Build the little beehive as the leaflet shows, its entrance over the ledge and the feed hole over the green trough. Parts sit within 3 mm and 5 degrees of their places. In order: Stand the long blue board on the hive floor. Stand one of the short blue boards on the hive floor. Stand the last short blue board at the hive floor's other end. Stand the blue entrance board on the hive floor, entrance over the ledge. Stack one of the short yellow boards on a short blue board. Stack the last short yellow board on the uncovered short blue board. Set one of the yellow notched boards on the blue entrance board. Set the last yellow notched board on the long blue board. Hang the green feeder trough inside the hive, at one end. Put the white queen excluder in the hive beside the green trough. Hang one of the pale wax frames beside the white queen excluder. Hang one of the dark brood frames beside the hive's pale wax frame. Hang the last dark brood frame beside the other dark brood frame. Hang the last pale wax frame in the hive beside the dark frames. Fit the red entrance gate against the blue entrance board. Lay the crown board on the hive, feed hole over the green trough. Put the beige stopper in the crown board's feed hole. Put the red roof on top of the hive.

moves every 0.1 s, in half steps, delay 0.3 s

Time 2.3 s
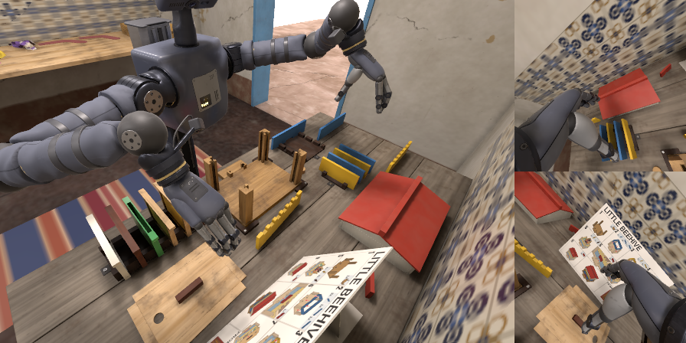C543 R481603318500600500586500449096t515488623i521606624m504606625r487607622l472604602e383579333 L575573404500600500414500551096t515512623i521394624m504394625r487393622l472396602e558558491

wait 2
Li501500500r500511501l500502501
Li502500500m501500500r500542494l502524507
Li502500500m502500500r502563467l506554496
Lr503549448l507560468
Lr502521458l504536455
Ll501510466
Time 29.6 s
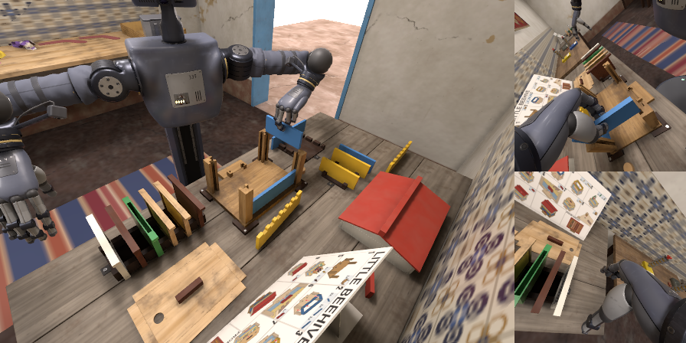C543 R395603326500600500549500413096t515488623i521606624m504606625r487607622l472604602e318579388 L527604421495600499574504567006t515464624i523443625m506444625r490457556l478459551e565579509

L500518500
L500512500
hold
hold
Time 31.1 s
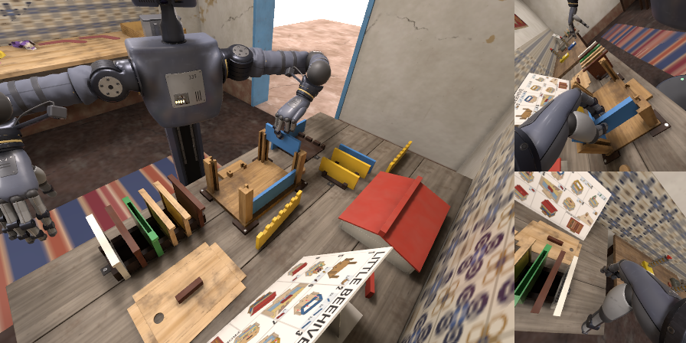C543 R395603326500600500549500413096t515488623i521606624m504606625r487607622l472604602e318579388 L527613421495600499574505567006t514464624i523443625m506444625r490457556l478459551e564580511

L500560502
L500560500
L500558500
L500548500
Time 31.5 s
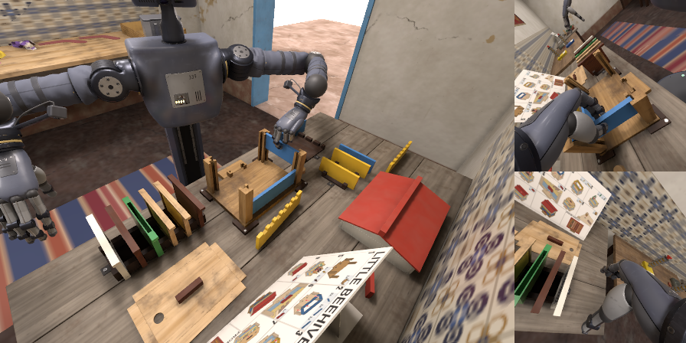C543 R395603326500600500549500413096t515488623i521606624m504606625r487607622l472604602e318579388 L527626421495600499574504567006t514464624i523443625m506444625r490457556l478459551e564582513

L500536500
L500524500
L500512500
L500504500
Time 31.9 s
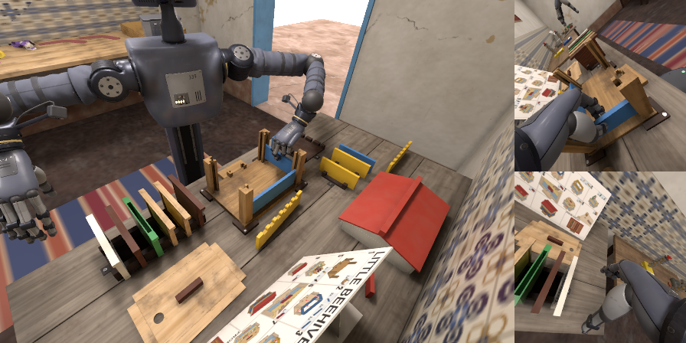C543 R395603326500600500549500413096t515488623i521606624m504606625r487607622l472604602e318579388 L527637421495600499575504567006t514464624i523443625m506444625r490457556l478459551e563584512

hold
hold
Lt500495499i500502499m500503499
Lt500499500i500500501m500501500
Lt500501500i500498500m500498500
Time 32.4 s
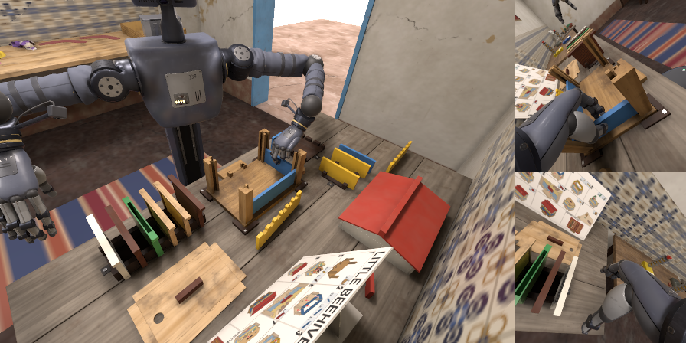C543 R395603326500600500549500413096t515488623i521606624m504606625r487607622l472604602e318579388 L527640421496600498574504567007t515465624i523442625m507443625r490457556l478459551e563585512

Lt500502500i500497500m500497500
Lt500504500i500496500m500496500
Lt500506500i500495500m500493500r500501502l500501501
L500500500t500504500i500496500r500503503l500502505
Lr500502506
Lt501501500r500501503
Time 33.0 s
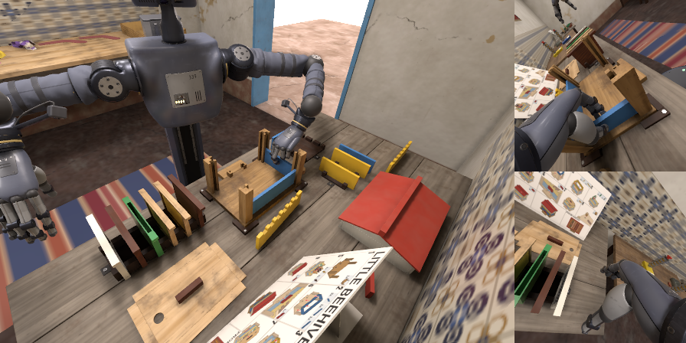C543 R395603326500600500549500413096t515488623i521606624m504606625r487607622l472604602e318579388 L527640421496600499574504567016t514469624i523438625m507438625r490457556l478459551e563585512

Lr500500502l501500502
L500492500r500500502l501500502
L500480500
L504458501r500500502l500500502
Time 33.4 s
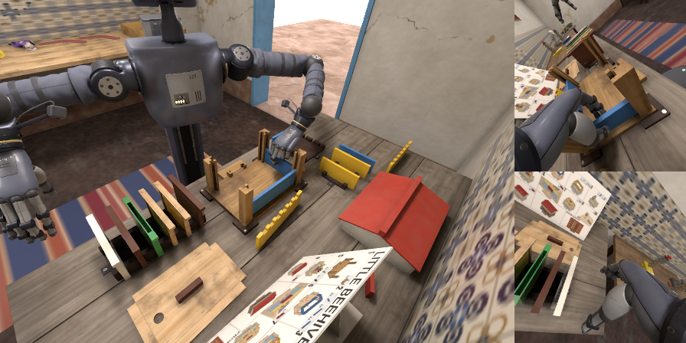C543 R395603326500600500549500413096t515488623i521606624m504606625r487607622l472604602e318579388 L527640421496600498574504567021t515471624i523435625m507435625r490460561l478461556e563585512

L510434502r500500502
L529434506r500500502l500500502
L561460514502498500500r500500502
L584484516
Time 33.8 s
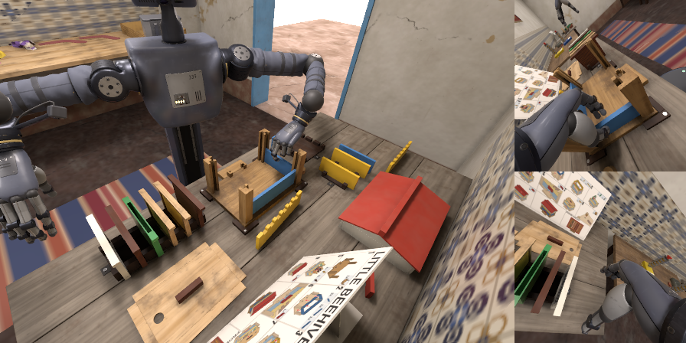C543 R395603326500600500549500413096t515488623i521606624m504606625r487607622l472604602e318579388 L528631421496600498574504567021t515471624i523435625m507435625r490460564l478461558e563583513

L598494519500498498500
L604500520
L604500520
L602500519500498498500
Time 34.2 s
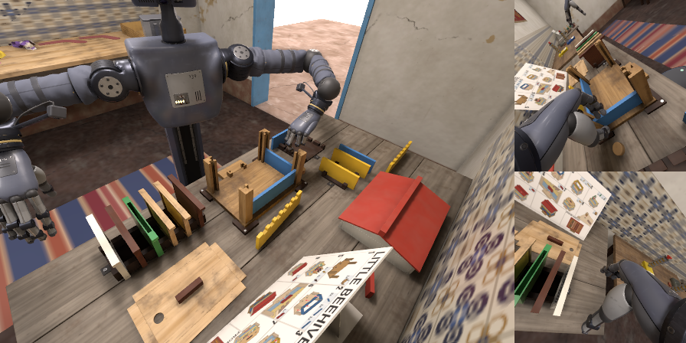C543 R395603326500600500549500413096t515488623i521606624m504606625r487607622l472604602e318579388 L545625424496600499574504568021t515471624i523435625m507435625r490460566l478461560e562580517

L602500519501498496500
L602500519e508506481
L605500518503498496500e509508473
L604500520e511510465
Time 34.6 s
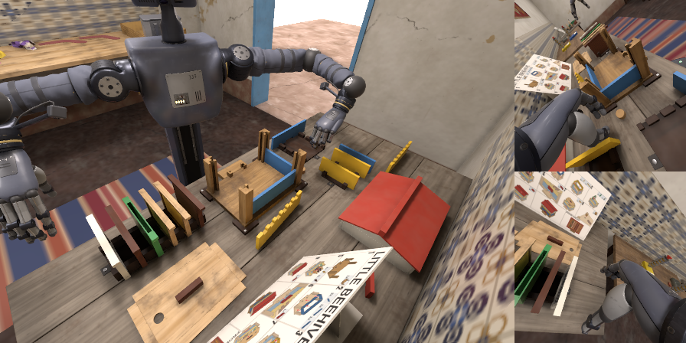C543 R395603326500600500549500413096t515488623i521606624m504606625r487607622l472604602e318579388 L568625429497600499573503569021t515471624i523435625m507435625r490460566l478461560e562580517

L602502519e512510458
L599506517501498496500e514512450
L591512515
L569522513
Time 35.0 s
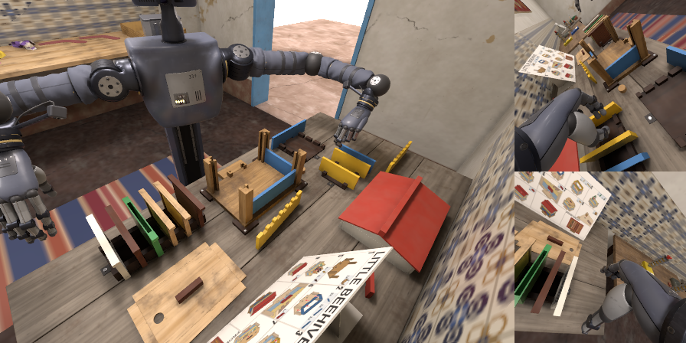C543 R395603326500600500549500413096t515488623i521606624m504606625r487607622l472604602e318579388 L591625433498600499572502569021t515471624i523435625m507435625r490460566l478461560e565582509

L537534507
L516532503
L504516501
hold
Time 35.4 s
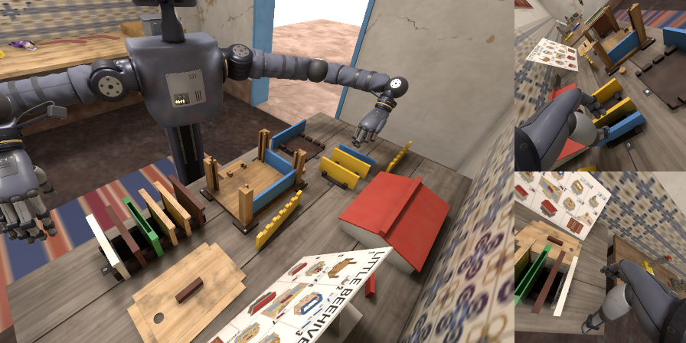C543 R395603326500600500549500413096t515488623i521606624m504606625r487607622l472604602e318579388 L606630436499600499572501570021t515471624i523435625m507435625r490460566l478461560e566585500

L500500500
hold
hold
L500502500
L500508500
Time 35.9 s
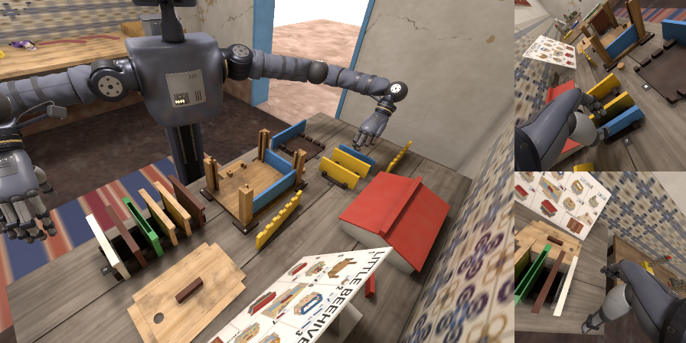C543 R395603326500600500549500413096t515488623i521606624m504606625r487607622l472604602e318579388 L607632436500600500572500570021t515471624i523435625m507435625r490460566l478461560e566586499

L500520500
L500532500
L500538500
L500534498
L498524498
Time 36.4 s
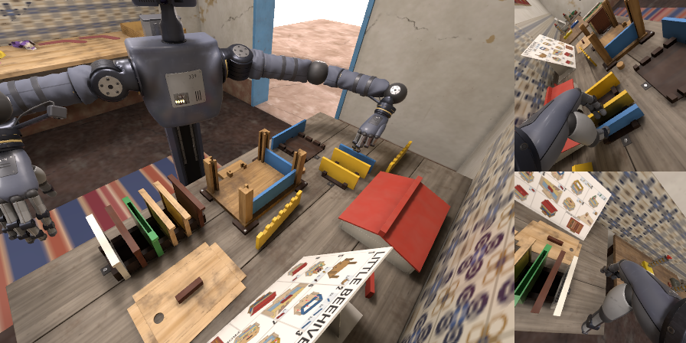C543 R395603326500600500549500413096t515488623i521606624m504606625r487607622l472604602e318579388 L607635436500600500572500570021t515471624i523435625m507435625r490460566l478461560e566587499

L498512500
L500504502
hold
hold
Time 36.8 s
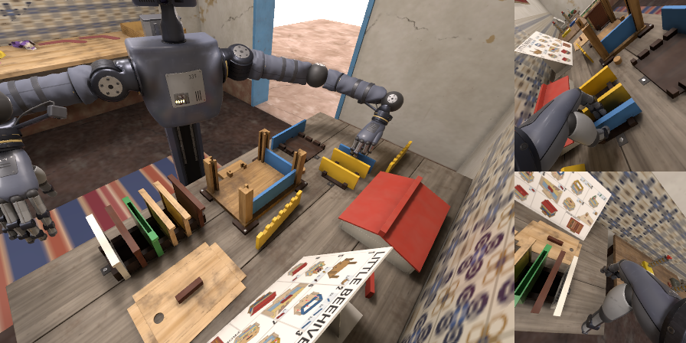C543 R395603326500600500549500413096t515488623i521606624m504606625r487607622l472604602e318579388 L607642436500600500572500570021t515471624i523435625m507435625r490460566l478461560e566589498

Lt500497500i501504500m500504500
Lt500496500i501505500m500505500
Li500505500m500505500
Lt500497500i500505500m500505500
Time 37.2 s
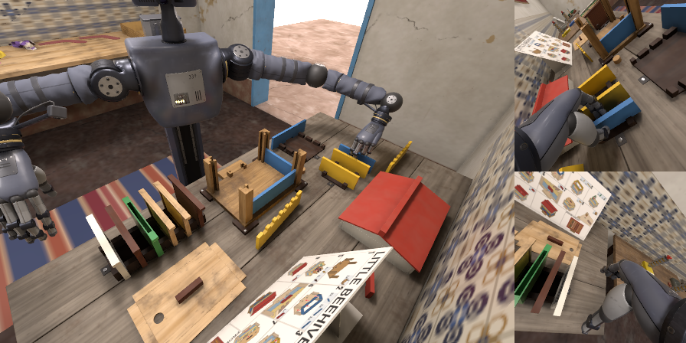C543 R395603326500600500549500413096t515488623i521606624m504606625r487607622l472604602e318579388 L607642436500600500572500570021t515471624i523436625m507435625r490460566l478461560e566589498

Lt500497500i500504500m500505500
Lt500497500
Lt500499501
Lt500497499i499503499m500502499
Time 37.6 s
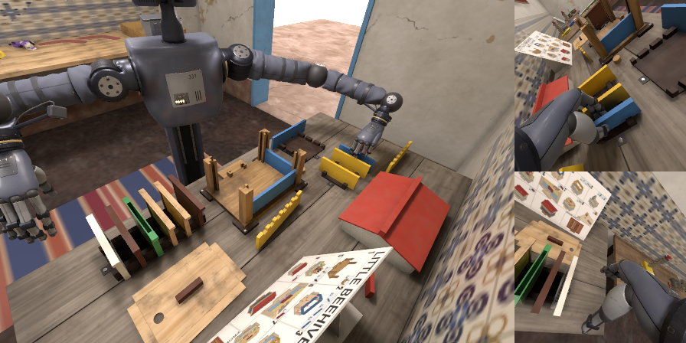C543 R395603326500600500549500413096t515488623i521606624m504606625r487607622l472604602e318579388 L607642436500600500572500570010t515467624i524442626m507442625r490460566l478461560e566589498

Lt501491497i499505498m499504498r500500497l501500497
Lt501487496i499506498m499506497
L500498500t501488496r500500497
L500488500t501488496i498507498m500506497r500500497l501499497
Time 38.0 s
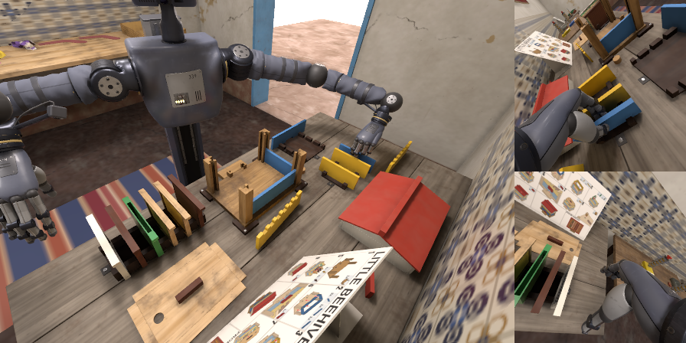C543 R395603326500600500549500413096t515488623i521606624m504606625r487607622l472604602e318579388 L607642436500600500572500570007t515466624i524444625m507444625r490460566l478461560e566589498

L498474500
L494444497r500500497l500500498
L487416493r500499497l500500498
L468406486
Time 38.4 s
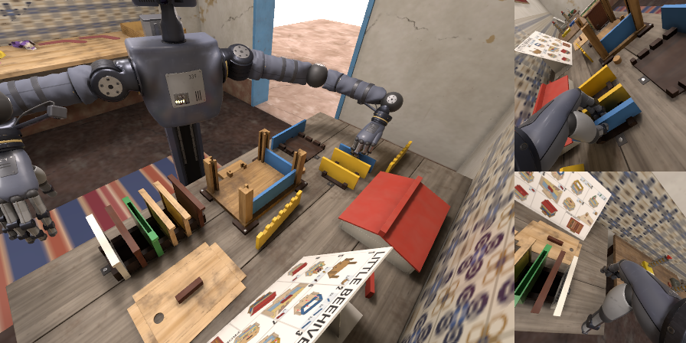C543 R395603326500600500549500413096t515488623i521606624m504606625r487607622l472604602e318579388 L607640436500600500572500570006t515465624i524444626m506444625r490460561l479460555e566588499

L450410476m499506498r500499498l500499498
L437416470
L431420469r499499498e499478514
L425426465l500499499e501478506
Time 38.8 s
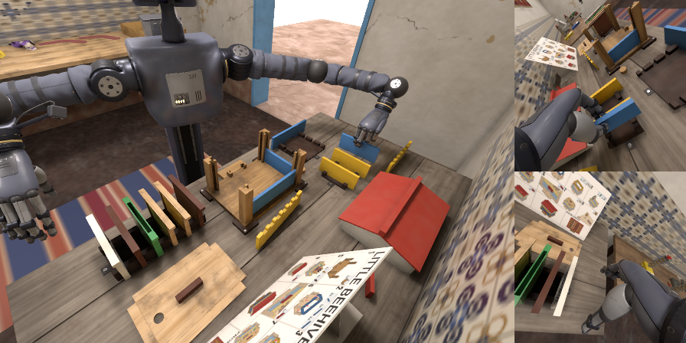C543 R395603326500600500549500413096t515488623i521606624m504606625r487607622l472604602e318579388 L602623433500600500572500570006t515465624i523444626m507444625r490459558l479460553e566583502

L422436463
L414456459
L407478456
L403492453
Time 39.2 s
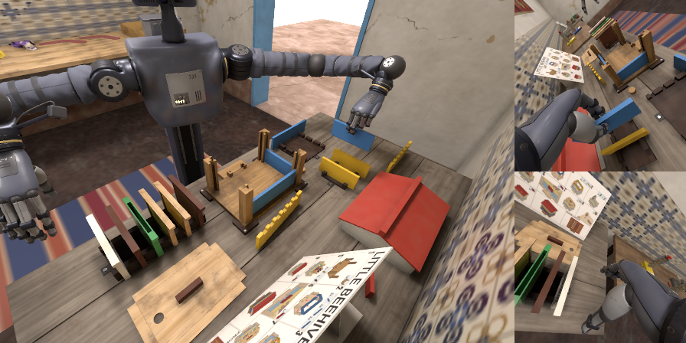C543 R395603326500600500549500413096t515488623i521606624m504606625r487607622l472604602e318579388 L586606426500600500572500570005t515465624i523444626m506444625r490458556l478459551e566579504

L401498453
L401500453
L401500453
L401500453e505500462
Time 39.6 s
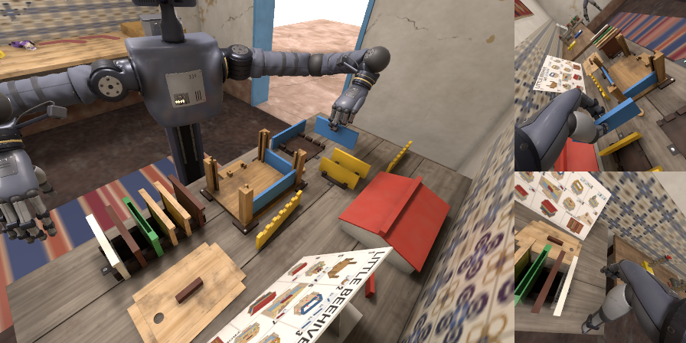C543 R395603326500600500549500413096t515488623i521606624m504606625r487607622l472604602e318579388 L565601416500600500572500570005t515465624i523444626m506444625r490458556l478458551e567580501

L401500453500500500500
L401498455
L401500453
L403500453
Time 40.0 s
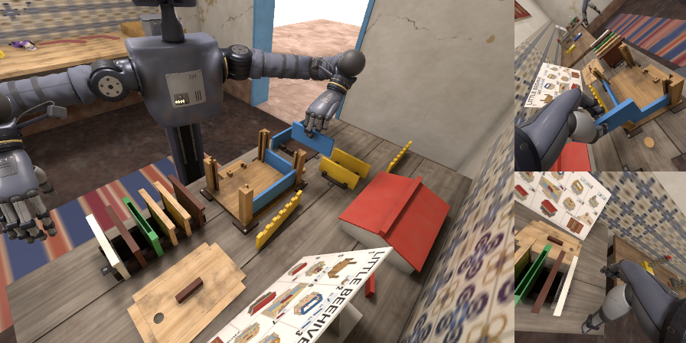C543 R395603326500600500549500413096t515488623i521606624m504606625r487607622l472604602e318579388 L543601406500600500572500570005t515465624i523444626m506444625r490458556l478458551e568581492

L403498453
L401500455
L401500455t500488496r500499499
L401498453e476490412
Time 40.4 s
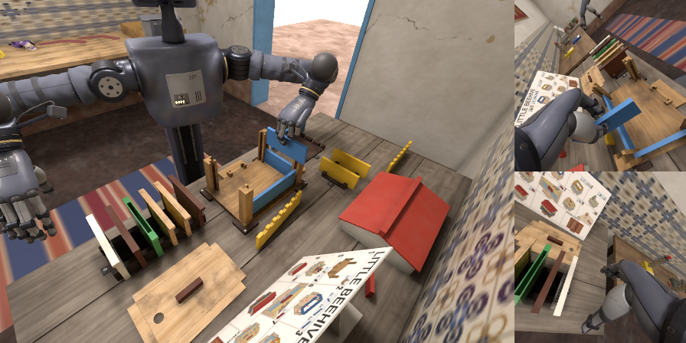C543 R395603326500600500549500413096t515488623i521606624m504606625r487607622l472604602e318579388 L521601395500600500572499570005t515465624i523444626m506445625r490458556l478458551e567582475

L401500453e472490413
L407500456e465488416
L416500462
L440498472
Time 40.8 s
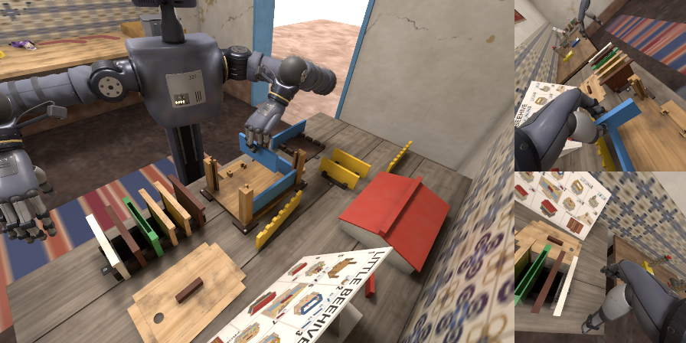C543 R395603326500600500549500413096t515488623i521606624m504606625r487607622l472604602e318579388 L499601385500600501572499570005t515465624i523444626m506444625r490457556l478458551e562581456

L468500486
L489498496
hold
hold
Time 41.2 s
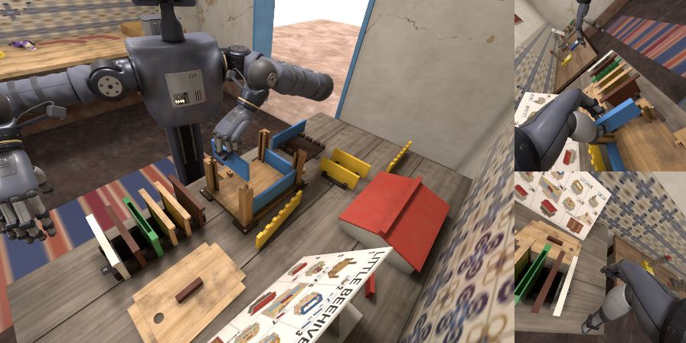C543 R395603326500600500549500413096t515488623i521606624m504606625r487607622l472604602e318579388 L483601377500600501572499570005t515465624i523445626m506444625r490457556l478458551e555579444

hold
L500504500500500502500
L502510498497500504500
L502514498497498506500
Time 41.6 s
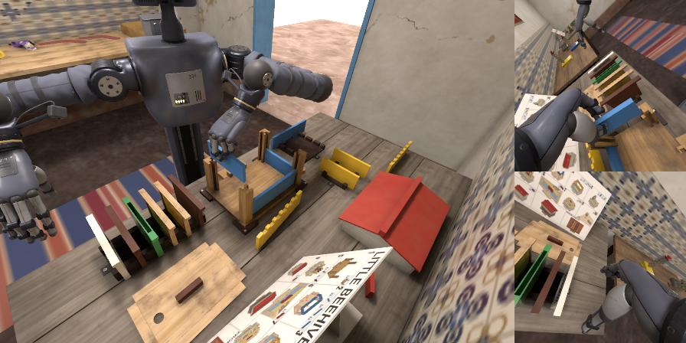C543 R395603326500600500549500413096t515488623i521606624m504606625r487607622l472604602e318579388 L482601377500600500572500570005t515465624i523445626m506444625r490457556l478458551e555579443

L502516500497498507500
L502516500497500506500
L500514500
L500518500
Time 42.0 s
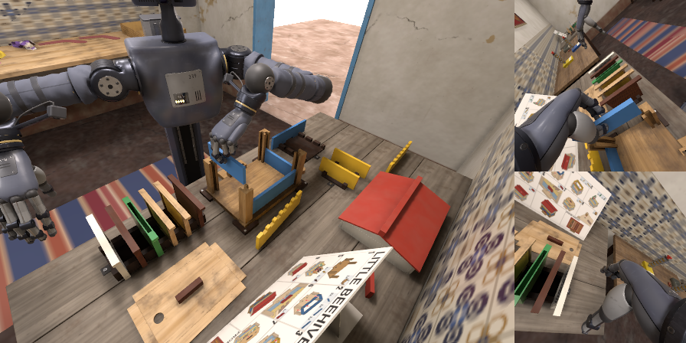C543 R395603326500600500549500413096t515488623i521606624m504606625r487607622l472604602e318579388 L482604377497600499571503570005t515465624i523445626m506444625r490457556l478458551e556582445

L500522500
L500518500
L500510500
L500506500
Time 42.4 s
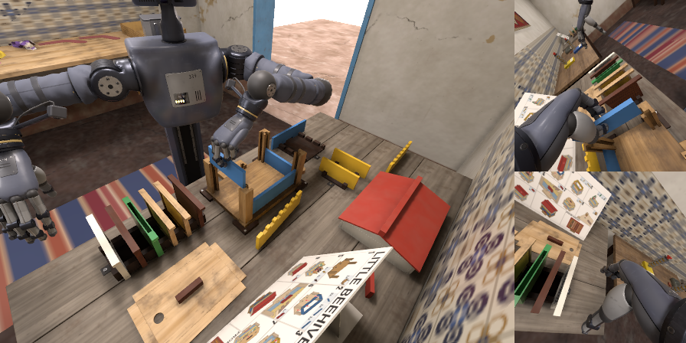C543 R395603326500600500549500413096t515488623i521606624m504606625r487607622l472604602e318579388 L482608376495600498571505570005t515465624i523445626m506444625r490457556l478458551e557585447

hold
hold
hold
L500508502
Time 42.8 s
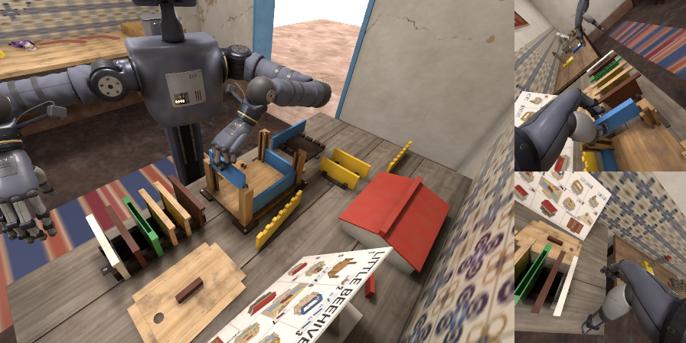C543 R395603326500600500549500413096t515488623i521606624m504606625r487607622l472604602e318579388 L482610376495600497571505570005t515465624i523445626m506444625r490457556l478458551e557586447

L500518502
L500532502498500498500
L500542500
L500556500
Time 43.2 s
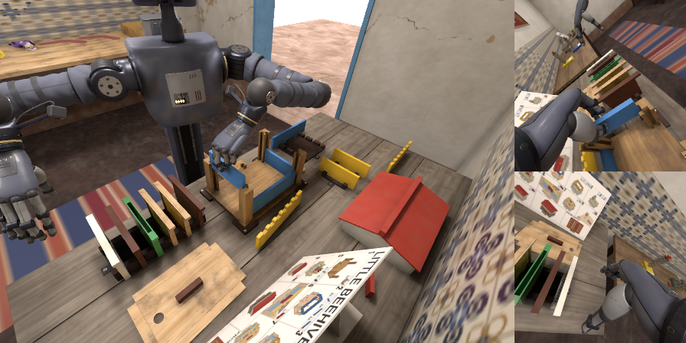C543 R395603326500600500549500413096t515488623i521606624m504606625r487607622l472604602e318579388 L482612377495600498571505570005t515465624i523445626m506444625r490457556l478458551e557587447

L500568500
L500572500
L502570500e499530514
L500560502e500524512
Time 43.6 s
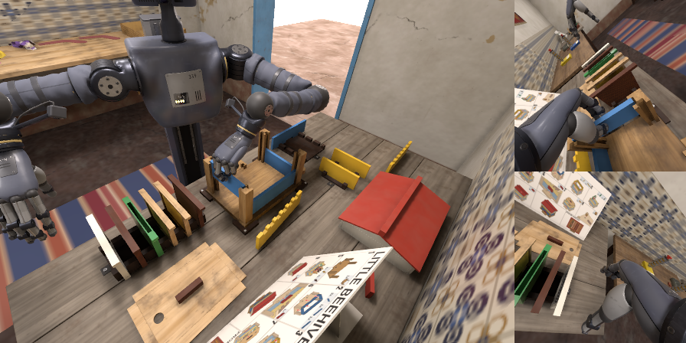C543 R395603326500600500549500413096t515488623i521606624m504606625r487607622l472604602e318579388 L482624376496600497571505570005t515465624i523445626m506444625r490457556l478458551e557594449

L500548502e498522510
L500532500e497516506
L500520500e499508504
hold
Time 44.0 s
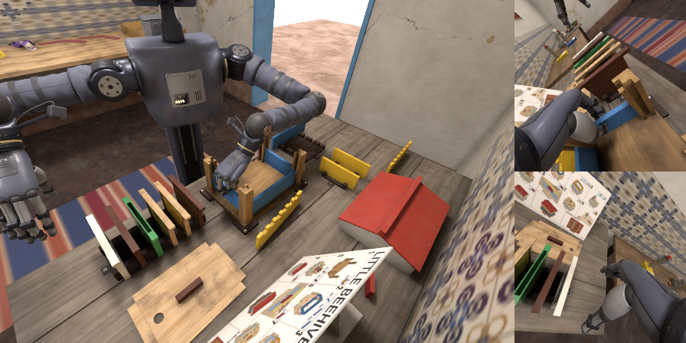C543 R395603326500600500549500413096t515488623i521606624m504606625r487607622l472604602e318579388 L482638377496600497571505570005t515465624i523445626m506444625r490457556l478458551e556600452

hold
hold
Lt500491497i500504498m500504498
Lt500497499i500501499m500501499
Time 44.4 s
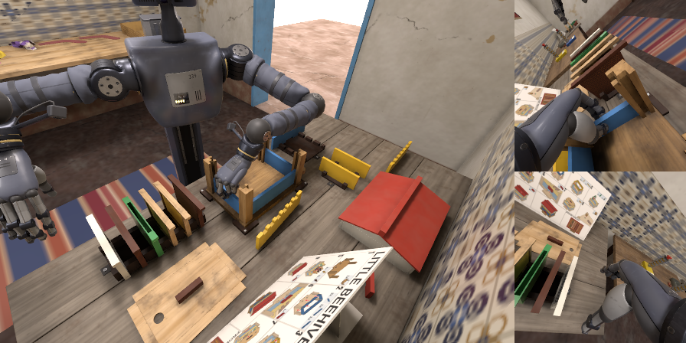C543 R395603326500600500549500413096t515488623i521606624m504606625r487607622l472604602e318579388 L482640377496600496571505570006t514465624i524445625m506444625r490457556l478458551e556600452

Lt500501500i500499500m500499500
Lt500502500i499498500m500498500
Lt500503500i500497500m500497500
Lt500504500i500496500m500496500
L500500500t500505500i500492500m500492500r500502504l501502502
Lt501503500m500494500r500501503l501503503
Li500496500r500501506l500502505
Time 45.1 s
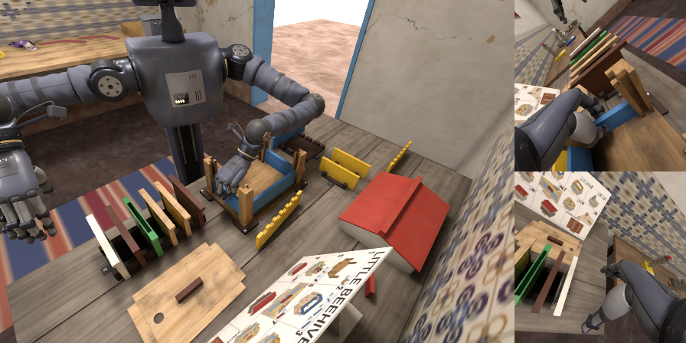C543 R395603326500600500549500413096t515488623i521606624m504606625r487607622l472604602e318579388 L482640377496600497571505570012t514468624i523442625m506441625r490457556l478458551e556601452

Lr500501504
L500498500
L500488500r500500502l501500502
L500474502t500499500r500500504l501500503
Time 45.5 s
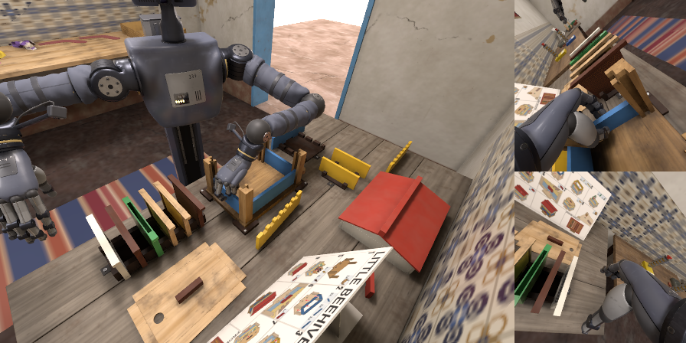C543 R395603326500600500549500413096t515488623i521606624m504606625r487607622l472604602e318579388 L482640377496600497571505570022t515472624i523435625m506435625r490459561l478461555e556601452

L501446504500502500500r500500502l501500502
L506418509500504500500r500500502l500500502
L516406525498510498500l500500501
L524410543498518498500
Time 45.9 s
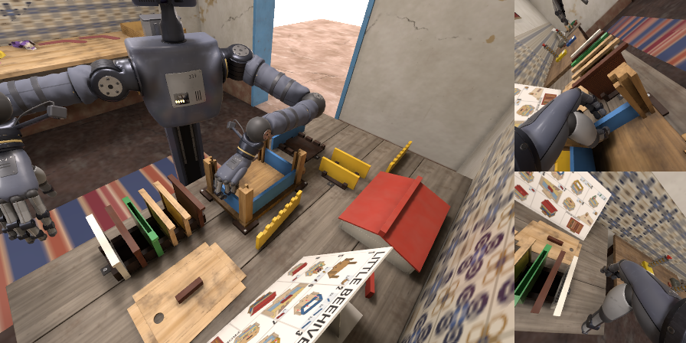C543 R395603326500600500549500413096t515488623i521606624m504606625r487607622l472604602e318579388 L482636377496600497571505570022t515471624i523435625m506435625r490460565l479461559e556598451

L535422560496526497500t500501500
L542436569495532495500
L547460576495534495500
L548482580495536495500
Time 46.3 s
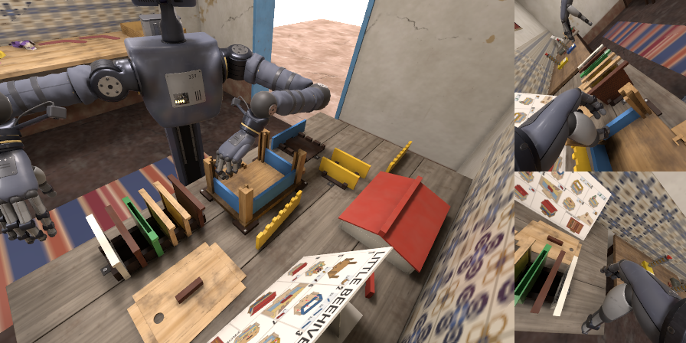C543 R395603326500600500549500413096t515488623i521606624m504606625r487607622l472604602e318579388 L486616384497600495578505562021t515471624i523435625m506435625r490460566l478461560e561589457

L549496585495538495500
L551500585494538497500e514494588
L551502583494536497500e511490594
L549504583494536497500
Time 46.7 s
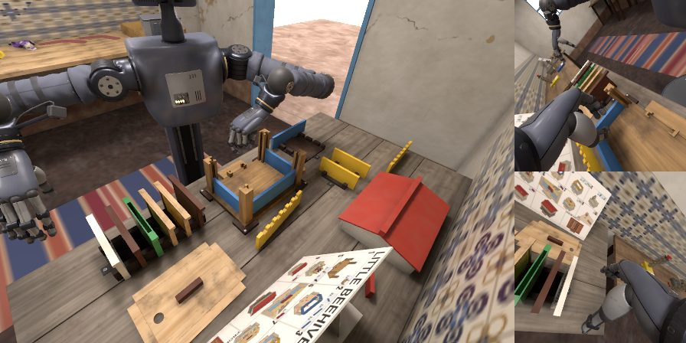C543 R395603326500600500549500413096t515488623i521606624m504606625r487607622l472604602e318579388 L496609400500600490592504540022t515472624i523435625m506435625r490460566l478461560e566587473

L549502583494538497500
L551502583494538499500
L551502583494536499500
L551502583492536499500
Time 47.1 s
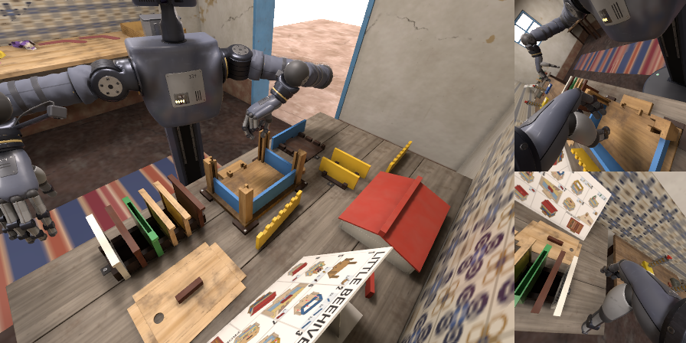C543 R395603326500600500549500413096t515488623i521606624m504606625r487607622l472604602e318579388 L507609419499599485599503513022t515472624i523435625m506435625r490460566l478461560e567584494

L551502583492538499500
L551502583494538501500
L551502583494536501500
L551504583494536501500
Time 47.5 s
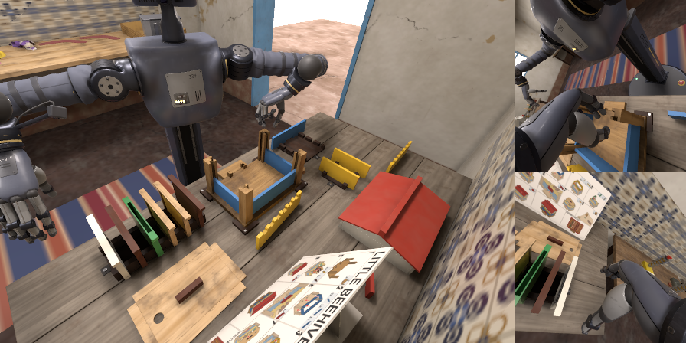C543 R395603326500600500549500413096t515488623i521606624m504606625r487607622l472604602e318579388 L518608437495598479599502485022t515472624i523435625m506435625r490460566l478461560e563579514

L551516583493538503500
L552530581495536503500e463470556
L549552574495534503500e467476547
L546572568496530501500e474480532
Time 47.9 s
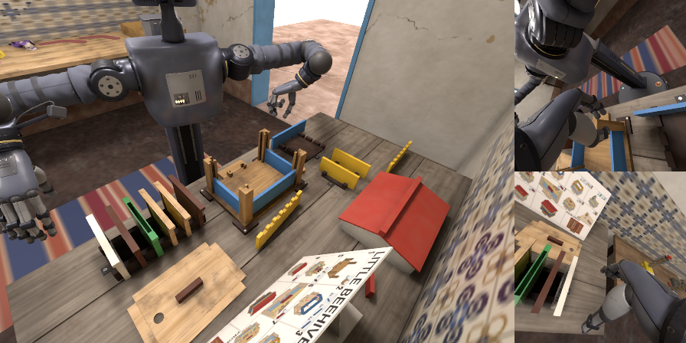C543 R395603326500600500549500413096t515488623i521606624m504606625r487607622l472604602e318579388 L529609455488596476591501458022t515472624i523435625m506435625r490460566l478461560e555569531

L541580563496528501500
L534578555496524501500
L523558539498516502500
L512534521500510500500
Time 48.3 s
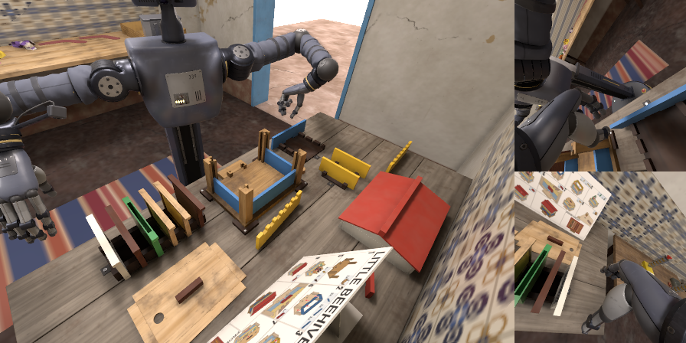C543 R395602326500600500549500413096t515488623i521606624m504606625r487607622l472604602e318579388 L539621470479595475578500437022t515472624i523435625m506435625r490460566l478461560e549565539

L505514507
hold
L500500500
hold
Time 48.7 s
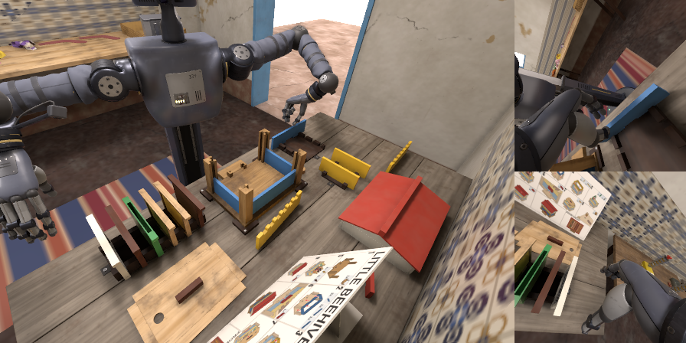C543 R395603326500600500549500413096t515488623i521606624m504606625r487607622l472604602e318579388 L543632478475594476570500428022t515472624i523435625m506435625r490460566l478461560e548564539

hold
hold
hold
L498500498
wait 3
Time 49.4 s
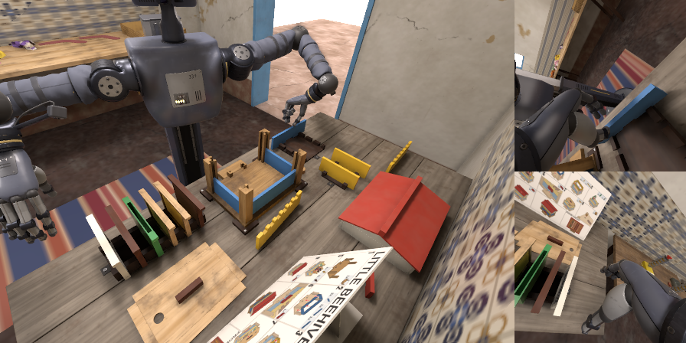C543 R395603326500600500549500413096t515488623i521606624m504606625r487607622l472604602e318579388 L543632477476594476570500429022t515472624i523435625m506435625r490460566l478461560e548564539

L500504502
L500510502
L500520500
L502532500
L502538502
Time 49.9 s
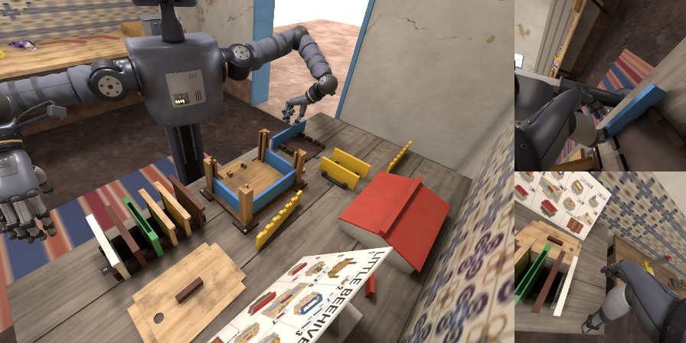C543 R395603326500600500549500413096t515488623i521606624m504606625r487607622l472604602e318579388 L543633478476594476570500429022t515472624i523435625m506435625r490460566l478461560e548564539

L502534502
L500524502
L500512500
L500504500
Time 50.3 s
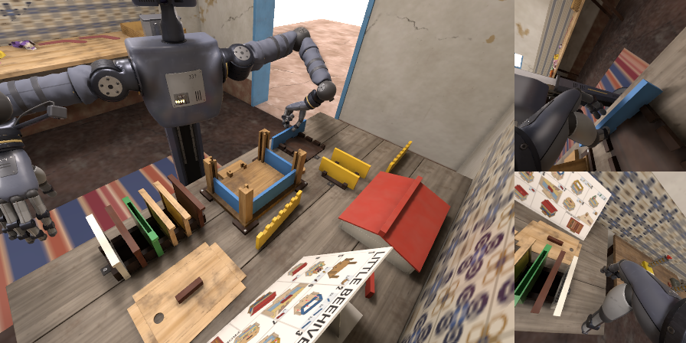C543 R395603326500600500549500413096t515488623i521606624m504606625r487607622l472604602e318579388 L543641478476594476570500429022t515472624i523435625m506435625r490460566l478461560e550565537

hold
Lt500497500i500503500m500504500
Lt500496500i500504500m500505500
Li500504500m500505500
Lt500497500i500505500m500505500
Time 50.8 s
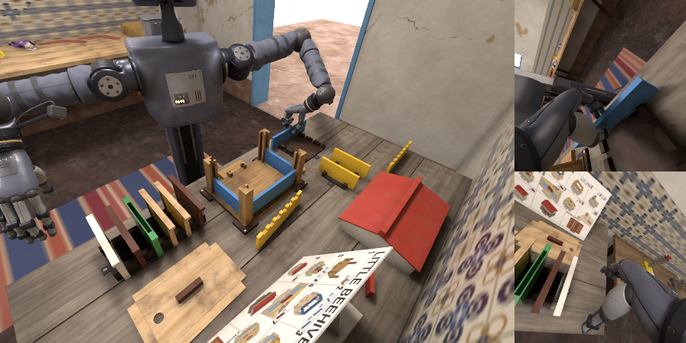C543 R395603326500600500549500413096t515488623i521606624m504606625r487607622l472604602e318579388 L543643478476594476570500429022t515472624i523435625m506435625r490460566l478461560e550565537

Lt500497500i500505500m500505500
Lt500497500i500505500
Lt500497500
Lt500498499i500501499
